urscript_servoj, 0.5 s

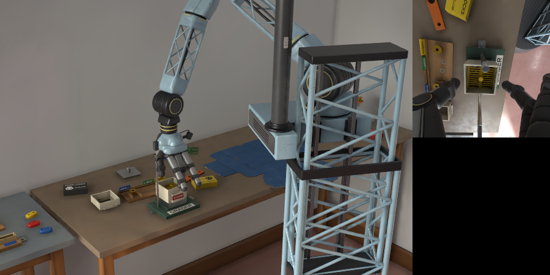R joints -43 50 30 121 -60 26 -85, 253 494 118, -2 -1 -100, -90 -43 2, 92, tips 0 -59 176, 30 125 157, 0 56 178, -30 125 157. Torso joints 628. Base. Camera -1707 789 1078, 90 -20 -38, -21 -98 0
servoj([-0.7425, 0.8726, 0.5283, 2.1201, -1.0403, 0.4467, -1.4874])
rq_move(101)
set_thumb([0.000, -0.059, 0.176])
set_index([0.030, 0.125, 0.157])
set_middle([0.000, 0.056, 0.178])
set_ring([-0.030, 0.125, 0.157])
set_torso([0.628])
set_base([0.000, 0.000, 0.0000])

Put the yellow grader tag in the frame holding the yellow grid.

servoj([-0.6627, 0.7719, 0.6184, 2.1386, -0.8976, 0.5219, -1.4868])
rq_move(143)
set_thumb([0.000, -0.046, 0.171])
set_index([0.030, 0.125, 0.156])
set_middle([0.000, 0.042, 0.171])
set_ring([-0.030, 0.124, 0.157])
set_base([0.000, 0.000, 0.0002])
